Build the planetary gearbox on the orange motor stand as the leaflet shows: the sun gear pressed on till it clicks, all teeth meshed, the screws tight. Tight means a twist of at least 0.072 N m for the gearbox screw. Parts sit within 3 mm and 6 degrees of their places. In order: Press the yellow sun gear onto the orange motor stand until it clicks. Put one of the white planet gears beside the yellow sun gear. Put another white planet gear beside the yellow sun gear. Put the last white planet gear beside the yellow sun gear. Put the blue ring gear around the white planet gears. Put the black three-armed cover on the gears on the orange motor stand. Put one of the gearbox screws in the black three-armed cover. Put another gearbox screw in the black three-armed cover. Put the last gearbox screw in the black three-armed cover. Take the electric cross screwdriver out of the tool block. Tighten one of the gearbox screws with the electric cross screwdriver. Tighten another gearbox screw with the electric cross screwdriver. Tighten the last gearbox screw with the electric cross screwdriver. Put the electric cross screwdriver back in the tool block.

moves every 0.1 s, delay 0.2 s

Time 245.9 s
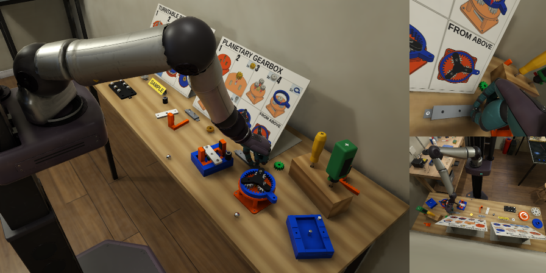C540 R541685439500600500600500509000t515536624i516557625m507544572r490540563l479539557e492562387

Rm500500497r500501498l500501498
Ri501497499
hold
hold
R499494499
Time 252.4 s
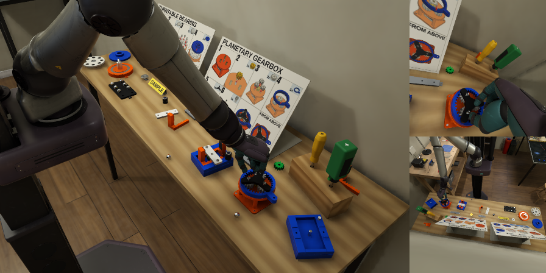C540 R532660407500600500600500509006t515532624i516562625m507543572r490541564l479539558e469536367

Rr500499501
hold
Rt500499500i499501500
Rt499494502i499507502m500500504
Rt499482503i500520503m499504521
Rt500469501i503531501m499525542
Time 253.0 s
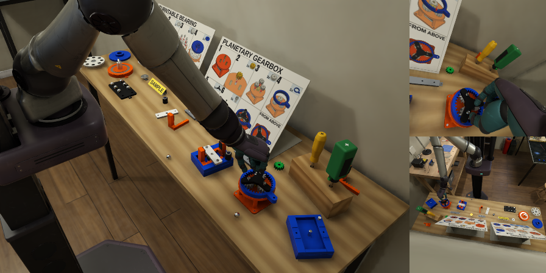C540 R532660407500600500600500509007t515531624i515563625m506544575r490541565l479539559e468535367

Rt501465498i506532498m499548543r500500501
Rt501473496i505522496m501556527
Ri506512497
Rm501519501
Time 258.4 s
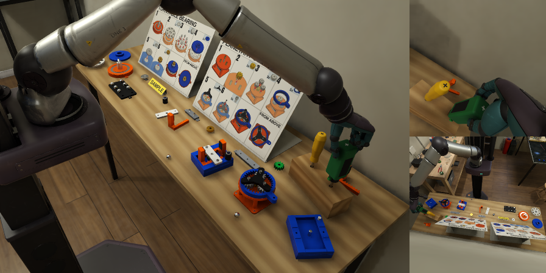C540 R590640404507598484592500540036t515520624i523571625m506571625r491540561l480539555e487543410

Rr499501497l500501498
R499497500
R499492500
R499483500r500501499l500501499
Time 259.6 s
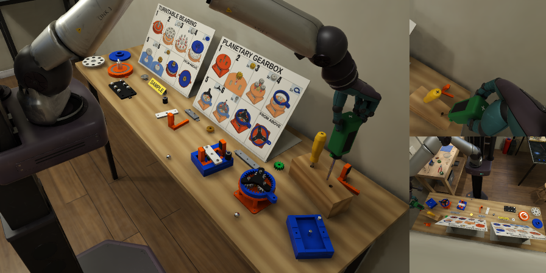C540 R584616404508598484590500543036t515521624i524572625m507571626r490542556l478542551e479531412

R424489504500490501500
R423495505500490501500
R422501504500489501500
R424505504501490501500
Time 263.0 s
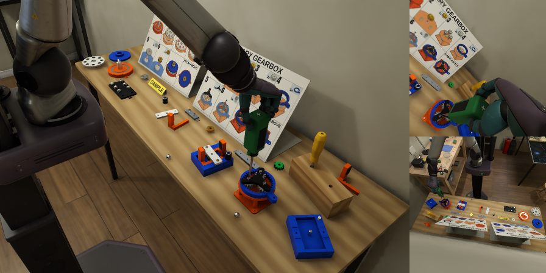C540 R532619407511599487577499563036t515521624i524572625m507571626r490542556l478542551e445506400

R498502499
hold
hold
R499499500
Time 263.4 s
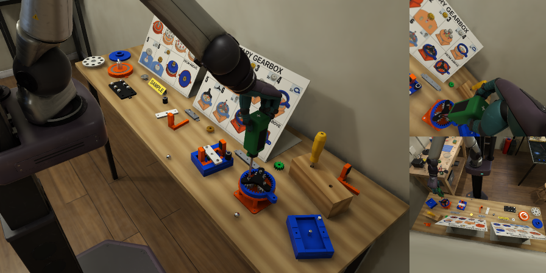C540 R532620407511599487577499563036t515520624i524571625m507571626r490543556l478542551e445506400

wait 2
R499502500
R499504499
R499505499
R499506499
hold
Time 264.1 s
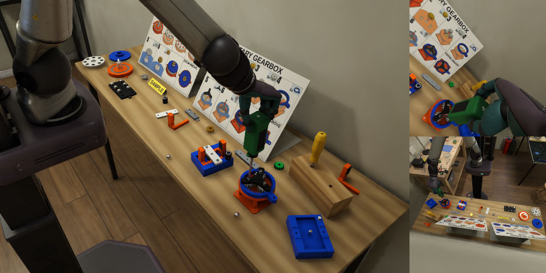C540 R532620407512599487577499563036t514520624i524571625m507571625r490543556l478542551e446506400

R498506500500500500500
hold
hold
hold
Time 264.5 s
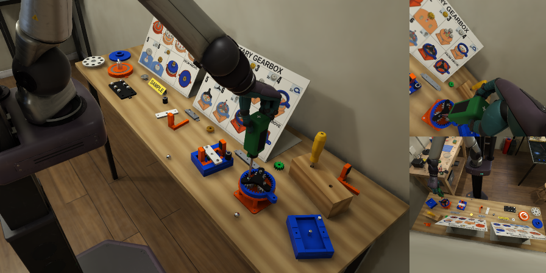C540 R532620407512598487577499564036t513520624i524571625m507571625r490543556l478542551e446506399

hold
Rt506532491i499485496
hold
R499506500
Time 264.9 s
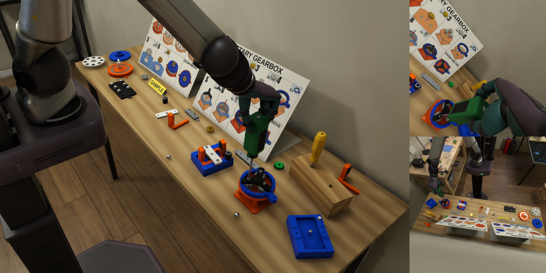C540 R532620407512598487577499563036t513520624i524571625m507571625r490543556l478542551e446506399

hold
hold
hold
hold
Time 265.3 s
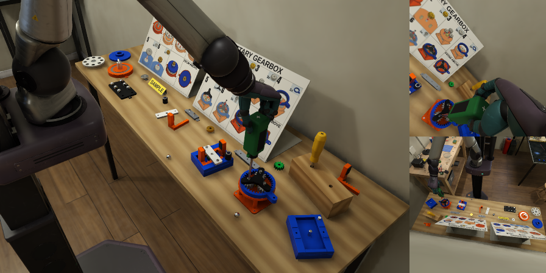C540 R532621407512598487577499563036t514520624i524570625m507571625r490543556l478542551e446506399

hold
hold
Rt506532490
R498506500
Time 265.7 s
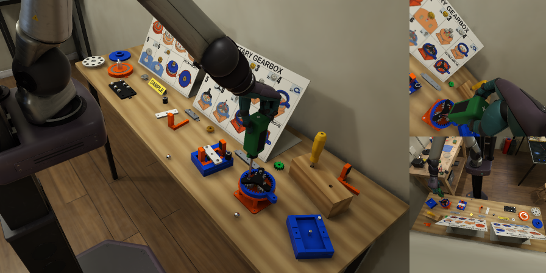C540 R532621407512598487577499563036t514520624i524570625m507571625r490543556l478542551e446506399

hold
hold
hold
hold
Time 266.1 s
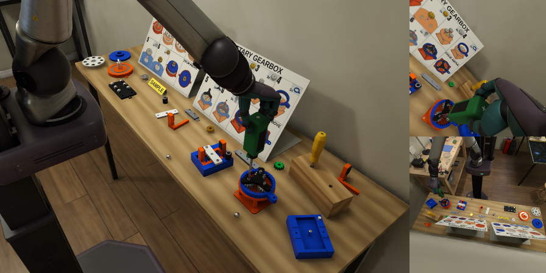C540 R532621407512598487577499563036t515520624i524570625m507571625r490543556l478542551e446506399

hold
hold
R499505500
hold
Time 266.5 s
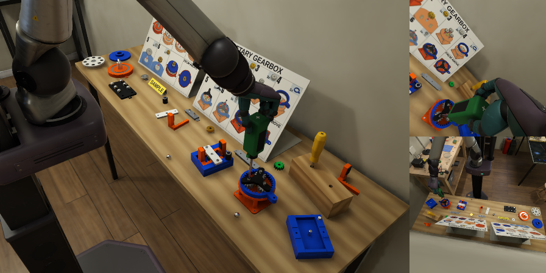C540 R532621407512598487577499563036t515520624i524570625m507571625r490543556l478542551e446507399

R499505500
hold
R499505500t509532490
hold
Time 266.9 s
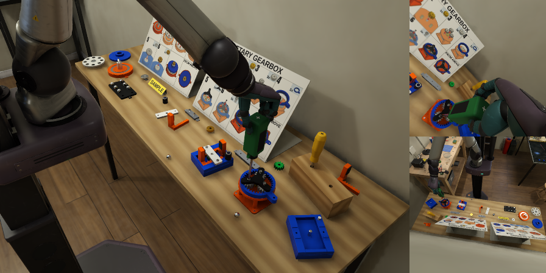C540 R532621407512598487577499564036t512520624i525570625m507571625r490543556l478542551e446507399

R499505499t513533491m498483494
Rt515533490i497488497
Rt518534490i497490497
hold
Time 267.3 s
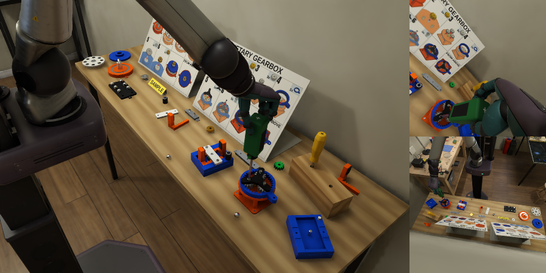C540 R532621407512598488576499565035t507518624i525566624m508571625r490543556l478542551e447507398

Rt522535489
hold
Rt523535489
hold
hold
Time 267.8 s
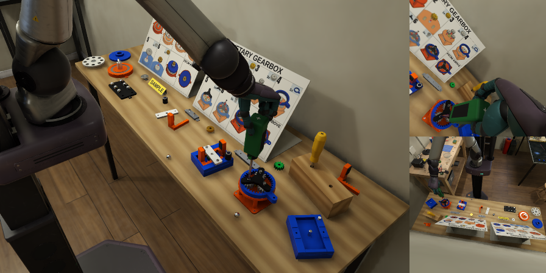C540 R532621407513598488576498565035t506519624i524566624m508571625r490543556l478542551e447507398

R499501499
R499498499500502500500
R499497499500498500500
R499497499500492500500
R499497499500486500500
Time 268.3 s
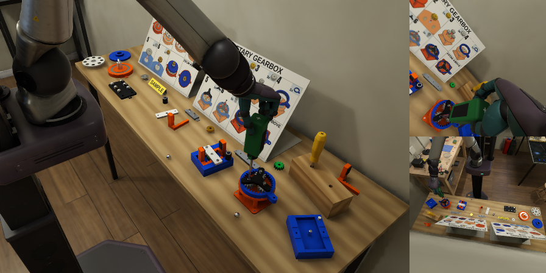C540 R532621407513598488575499566036t507519624i524567624m508571625r490543556l478542551e447507398

R499497499500482500500
R498497500500480500500t520535489i497487497m497483494
R498497501500479500500
R498497501500479500500
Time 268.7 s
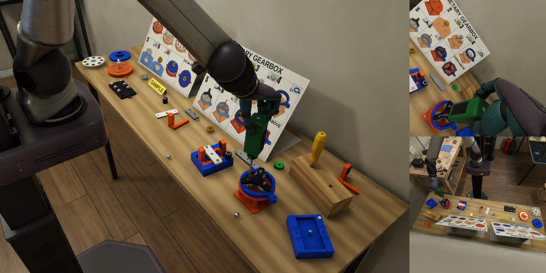C540 R532621407514598490563499578036t514519624i524569625m507571625r490543556l478542551e448508396

R498497501500480500500
R498496501500482500500t510534488i498484495m500486494
R498495501501485500500t507533489
R498494500501487500500t504533490i499483495m500487495
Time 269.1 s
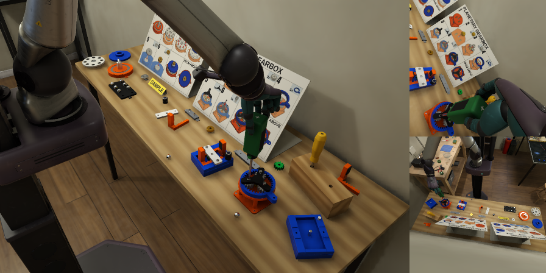C540 R532621407516598493543500590036t522520625i523571626m505569625r490543556l478542551e451510394

R498494500501490499500t501532490i499482495
R498494500501493499500t498531491
hold
Rt495531490m501489495
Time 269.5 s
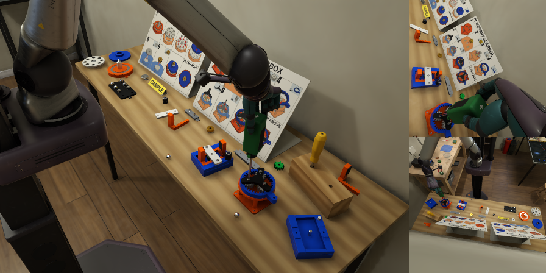C540 R532620407517598495529499596034t527521624i522572626m504568625r490543556l478542551e453511392

Rt494531490
hold
Rt495531490m500487495
R498498500
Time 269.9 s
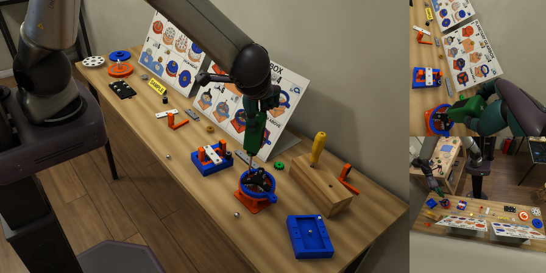C540 R532619407517598496527499596035t523521625i522572626m505569625r490543556l478542551e453511392

R500495501500502500500t496531491i500482495
R503491503500505500500
R509491507499512500500
R515494511498518500500t499532489
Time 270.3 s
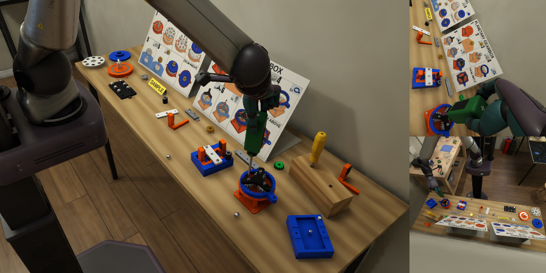C540 R532619408517598496528499596036t519520625i523572625m505570625r490543556l478542551e453511392

R519496514498523500500
R520498515498524500500
R517499513498521500500
R513500509499517500500
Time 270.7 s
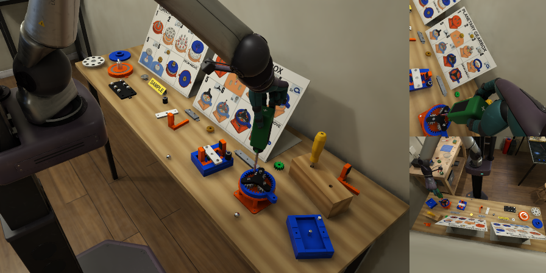C540 R537618411515598492545501589036t516520624i524571625m505571625r490543556l478542551e452510395

R507500505t500532490m500485494
R503499502
hold
hold
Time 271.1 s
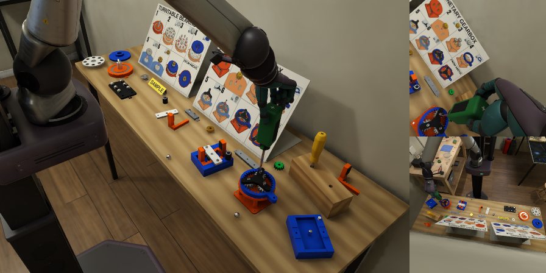C540 R542618413513598488560502580036t514520624i524571625m505571625r490543556l478542551e453510400

hold
R498499501500500499500
R497500501501500498500
R496500501502500498500
R495500501503500498500t503532491i498484496m500484494
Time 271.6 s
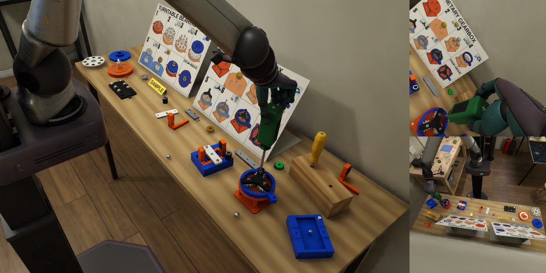C540 R542618414513598488561502579036t513520624i524571625m505571625r490543556l478542551e453510400

R496499501502500498500
hold
hold
hold
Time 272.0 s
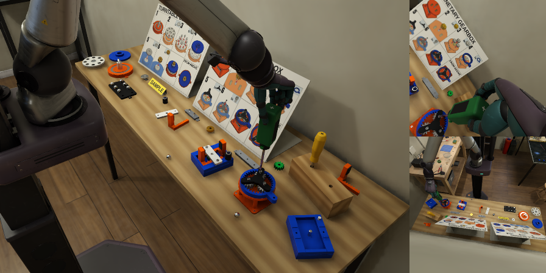C540 R541619414515598490561498579036t513520624i524570625m506571625r490543556l478542551e453510398

hold
R498499501
Rt504532490
R498499501
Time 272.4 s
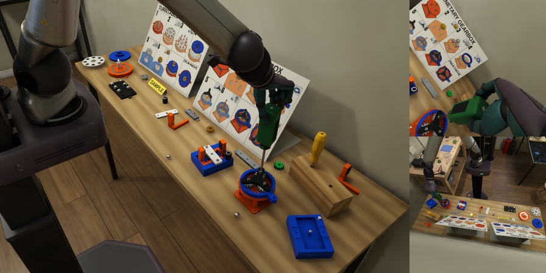C540 R541619414516598490561498579036t513520625i524570625m506571625r490543556l478542551e452510398

hold
hold
hold
R498500500
R498501500
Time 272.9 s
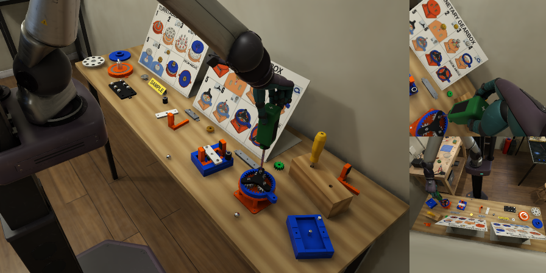C540 R541619415516598490561498579036t514520625i524570625m506571625r490543556l478542551e452510398

R499502500
R499502500
hold
hold
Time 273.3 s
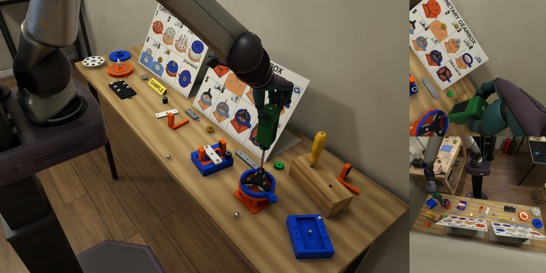C540 R541620415516598490561498579036t514520624i524570625m506571625r490543556l478542551e453510398

hold
R498503500
R498505500
R498506500
R499507499e505503501
hold
